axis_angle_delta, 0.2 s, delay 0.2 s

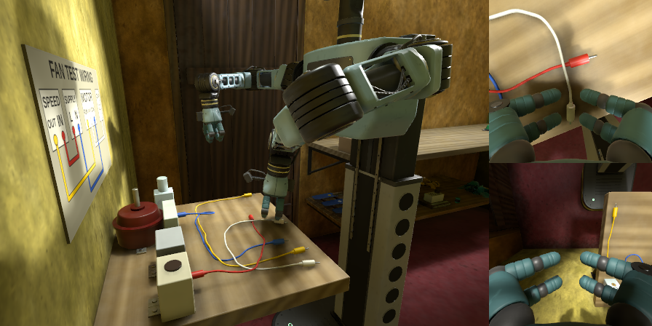R 360 -333 175, -7 0 -100, 0 100 0, 22, tips 19 -19 109, 19 19 109, -19 19 109, -19 -19 109. L 287 10 17, 13 -6 -99, -46 -89 -1, 22, tips 19 19 109, 19 -19 109, -19 -20 109, -19 19 109. Base. Camera 576 640 376, -31 -91 -27, -94 33 -2

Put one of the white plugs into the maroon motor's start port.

right position: 0.0 0.0 0.0; rotation: -0.99 0.16 0.01 0.1; gripper: 2.3; thumb: 0.0 0.0 0.1; index: 0.0 0.0 0.0; middle: 0.0 0.0 0.0; ring: 0.0 0.0 0.0
left position: -0.1 0.1 -1.8; rotation: -0.54 -0.81 -0.24 1.6; gripper: 2.2; thumb: 0.0 0.0 0.0; index: 0.0 0.0 0.0; middle: 0.0 0.0 0.0; ring: 0.0 0.0 0.0
